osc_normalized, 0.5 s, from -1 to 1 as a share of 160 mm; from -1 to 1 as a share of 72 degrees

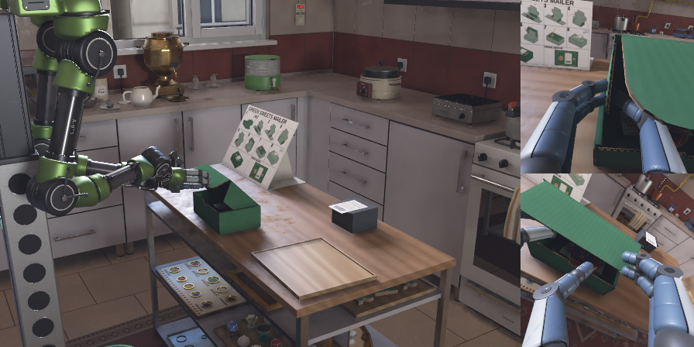R 423 -62 974, 91 13 -39, 33 -79 51, 40, tips 0 -29 145, 12 28 146, -12 28 146. L 512 107 916, 99 1 -17, 1 -100 0, 0, tips 0 8 144, 12 -6 144, -12 -6 144. Base. Camera -264 -1810 1631, 44 84 -32, 89 -46 0

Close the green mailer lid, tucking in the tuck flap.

[0.069, 0.132, 0.109, -0.234, 0.073, 0.118, 0.37, 0.000, 0.000, 0.000, 0.000, 0.000, 0.000, 0.000, 0.000, 0.000, 0.000, 0.000, 0.000, 0.000, 0.000, 0.000, 1.00, 0.000, 0.000, 0.000, 0.000, 0.000, 0.000, 0.000, 0.000, 0.000, 0.000, 0.000, 0.000]
